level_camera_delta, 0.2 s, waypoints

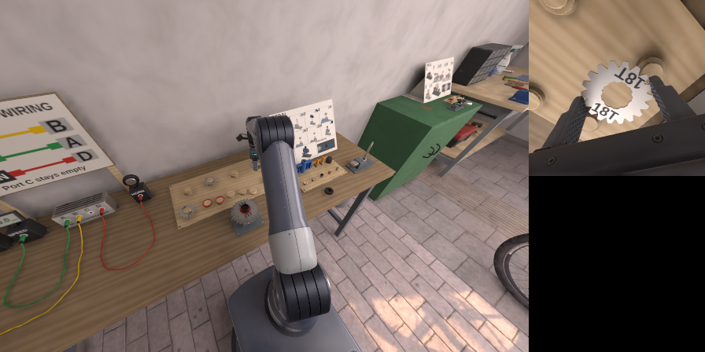R -40 620 684, 0 100 0, 7 0 100, 76. Base. Camera 688, 0 72 69, 100 0 0

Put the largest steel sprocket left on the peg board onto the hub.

R482452353500508500490 B501501499
